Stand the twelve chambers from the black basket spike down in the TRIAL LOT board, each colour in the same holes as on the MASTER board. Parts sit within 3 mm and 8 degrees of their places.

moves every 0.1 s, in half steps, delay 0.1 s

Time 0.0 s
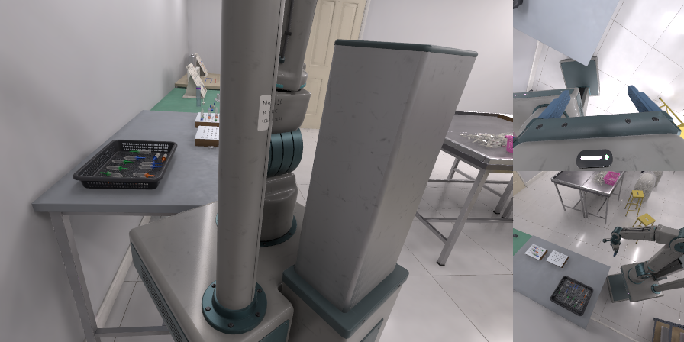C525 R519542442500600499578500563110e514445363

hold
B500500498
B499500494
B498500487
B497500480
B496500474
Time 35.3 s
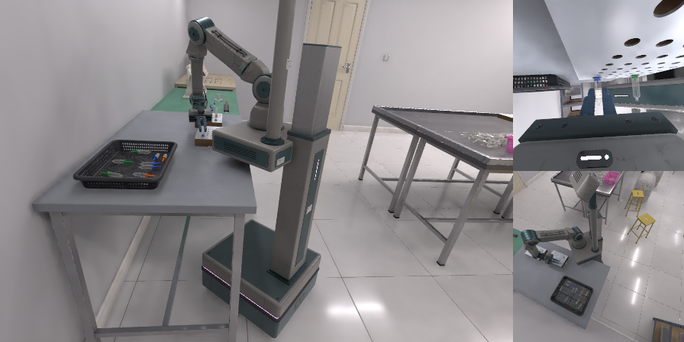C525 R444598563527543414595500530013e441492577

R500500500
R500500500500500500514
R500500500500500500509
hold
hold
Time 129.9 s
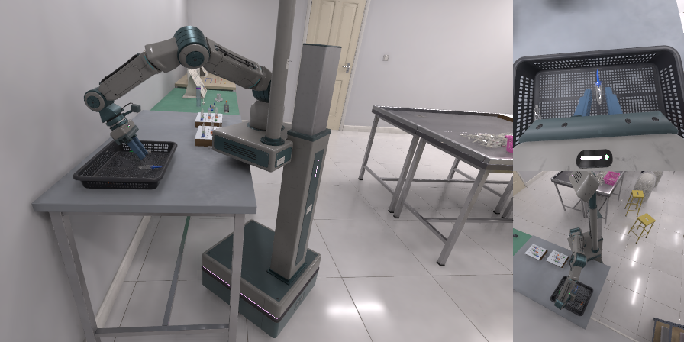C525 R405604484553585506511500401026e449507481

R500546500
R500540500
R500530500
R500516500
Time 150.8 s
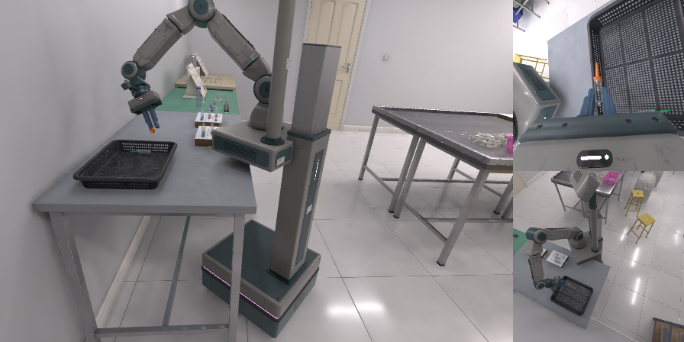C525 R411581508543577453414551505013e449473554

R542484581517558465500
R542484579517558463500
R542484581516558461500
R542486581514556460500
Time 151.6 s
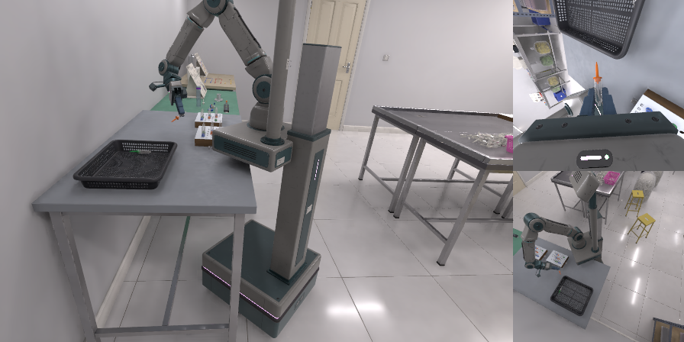C525 R429574542537567436488572568013e461465566

R548492580514550454500e507500520
R547494578512550451500e503504521
R547496576511550449500e501510527
R548496578511548449500e500514531
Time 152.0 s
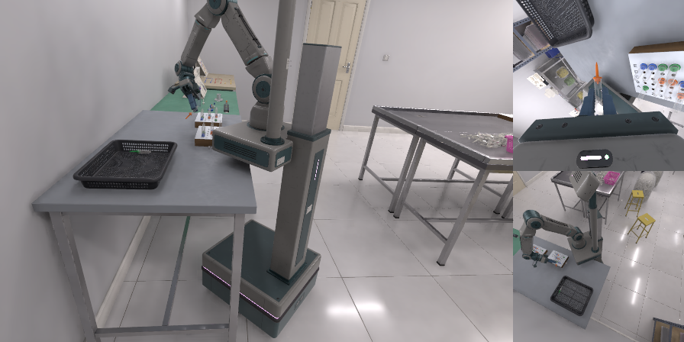C525 R439573559534561428539561570013e463466571

R551496577511546449500e498516532
R549498576509546447500e494520533
R551502577507544446500
R552506579507542446500
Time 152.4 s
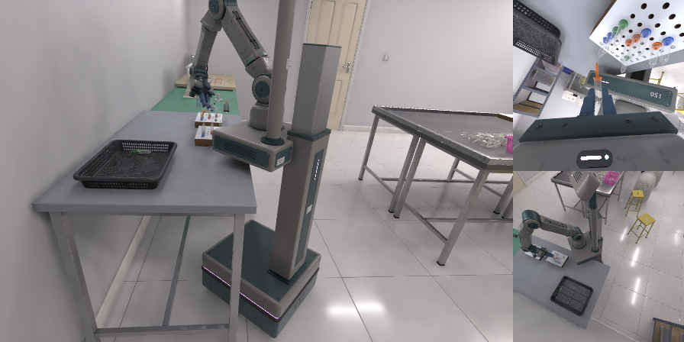C525 R449572575530554421579532552013e462470578

R554522582508536452500
R551542577505528462500
R536560554501514478500
R518564527502504492500
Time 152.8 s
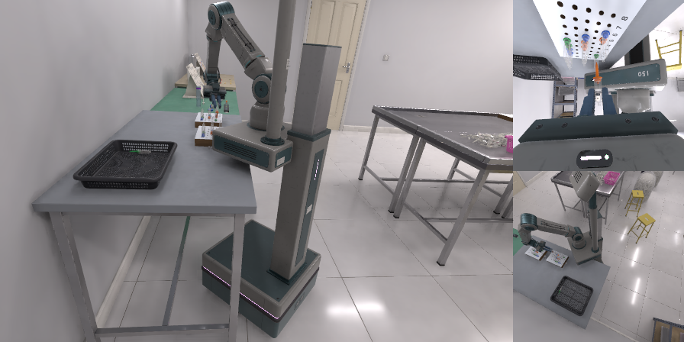C525 R460578592526548417595503531013e458481590

R504552507
R500532500
R500516500
hold
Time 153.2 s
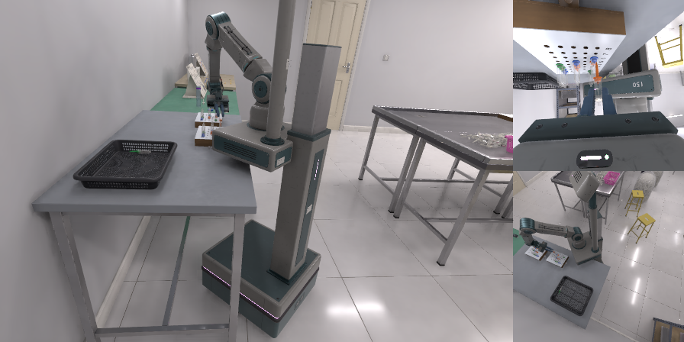C525 R461588594527549417595501531013e456486593

hold
hold
hold
R500506500
R500514500
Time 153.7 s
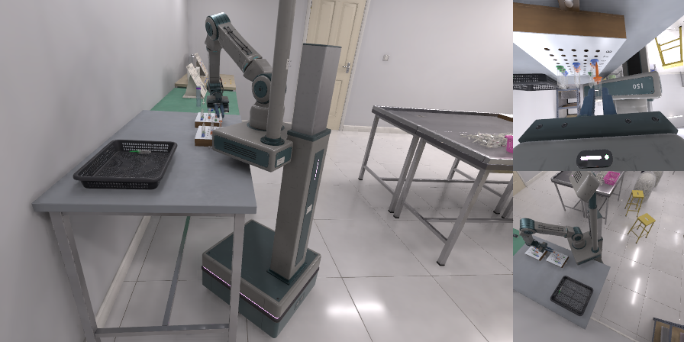C525 R461588594527549417595501531013e456486593

R500524502498502500500
R500532502
R500536502500500500500
R498534500
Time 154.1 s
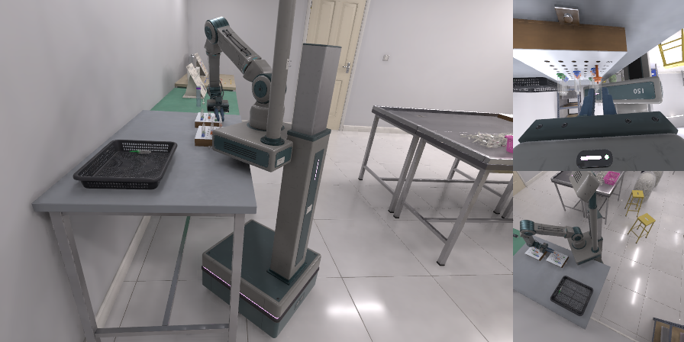C525 R461595594526548416595501531013e454491596

R500526500
R500516500
hold
R500502500
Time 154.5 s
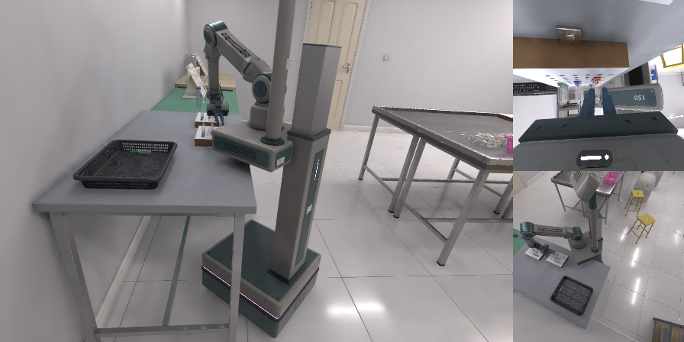C525 R461598594526548417595501531013e453494598

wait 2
R502500500500500500515
R500500500500500500509
R500500500
hold
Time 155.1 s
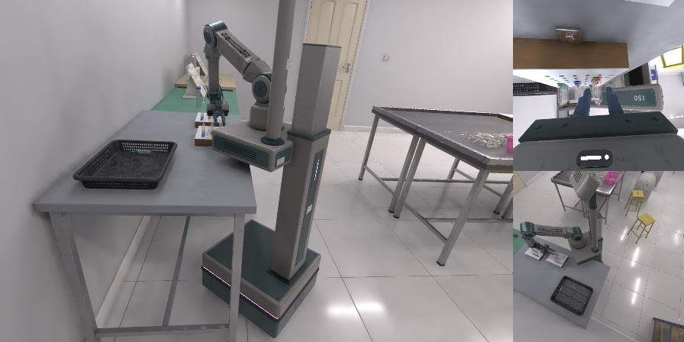C525 R461598594526548416595501531022e453494598

hold
hold
R500482500e499488489
R499460498
R489430493501500504500
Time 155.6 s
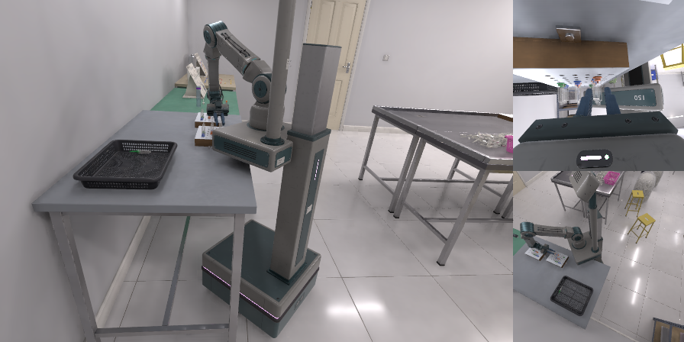C525 R461596594526548417595501531022e454491596

R477412486503498513500
R447430472507494531500
R420462455509490548496
R407488450513486557500
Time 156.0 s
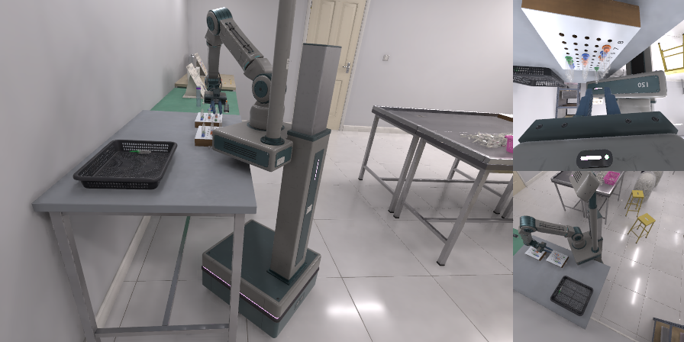C525 R453581590520555419593515534021e460476586

R410496449516484558500
R415500446519484556500
R417502444521482557500e518462453
R420506441523480555500
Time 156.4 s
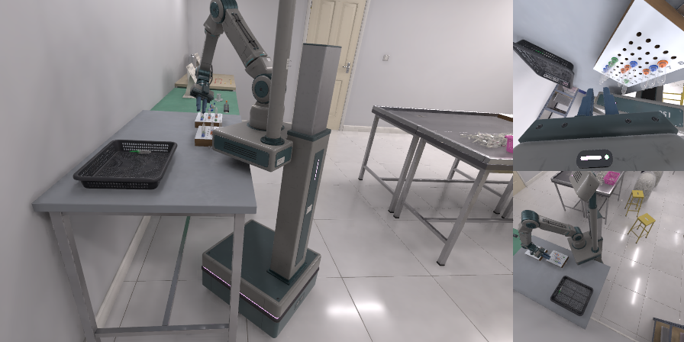C525 R434581578504570428575546548018e464468577

R421506437526478554500
R426508432529478550500
R431510429531476549500
R434512426533474548500
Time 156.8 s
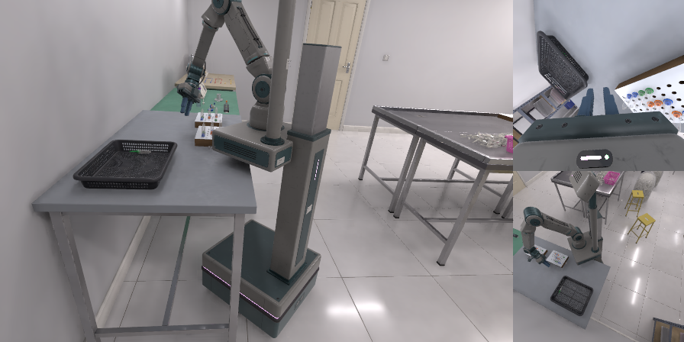C525 R418583565486580442545557568018e468462568

R437514424536474546500
R443514424537474542500
R449514425538476538500
R455514431535478532500
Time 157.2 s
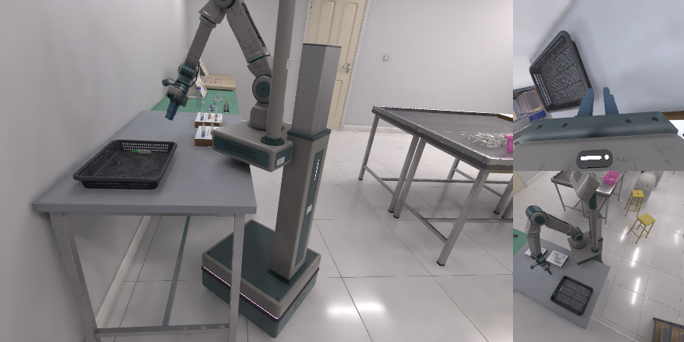C525 R405586548469586459512546588018e469459562

R466514440531482526500e489506495
R473512450526484521500e486506490
R482512458523486516500e480502456
R483510461521488514500e478498416
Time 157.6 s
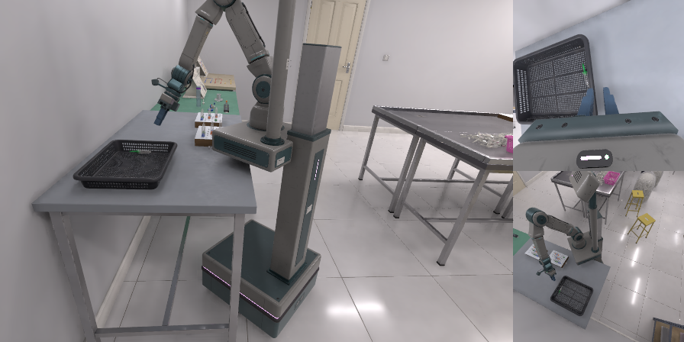C525 R399589536458587473493526596018e465460557

R483508461519488513500e483500397
R482510458519488513500
R479514451521488514500
R478522447520490511500
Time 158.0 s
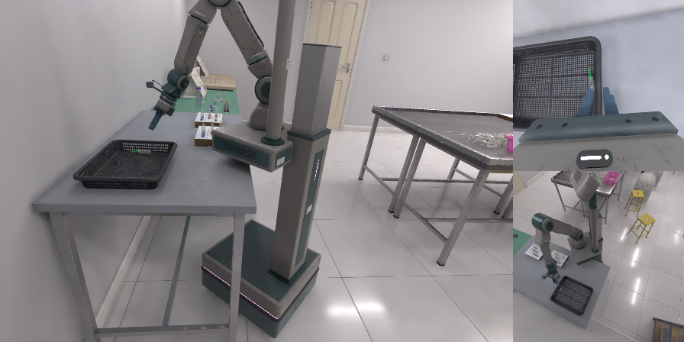C525 R395591528452586482482511598018e461461535

R480534450515494508500e479536386
R484542463509496504500e477540402
R493536480e482534434
R500522494e488522464
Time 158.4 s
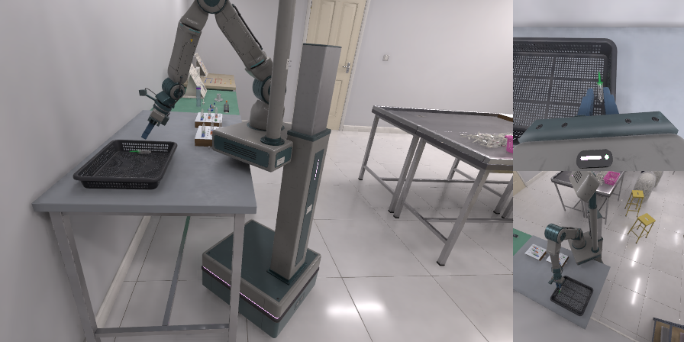C525 R391599519449585488476500597018e457469515

R502510500e496512483
Re499506487
hold
hold
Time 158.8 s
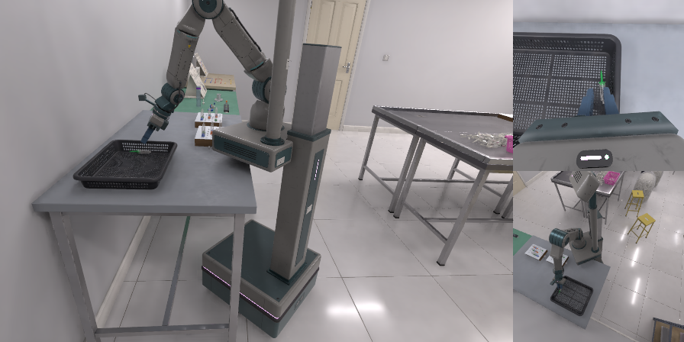C525 R391601519449585488477500597018e457470513

Re502504492
R500500500
hold
hold
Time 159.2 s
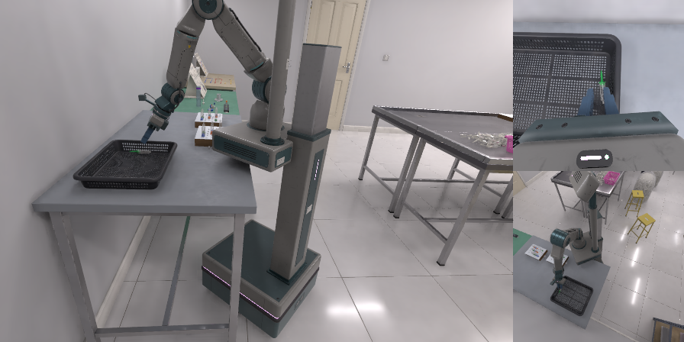C525 R391601519449585488477500597018e457471512

hold
R496508501
R491518502
R493524502
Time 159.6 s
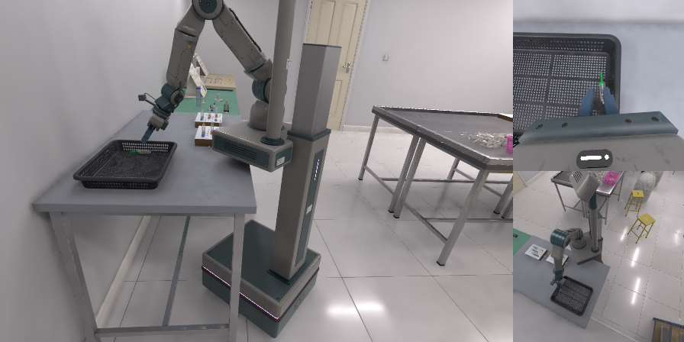C525 R391602519449585488477500597018e455472511

R496526501
R500528500
R500526500
R500522500
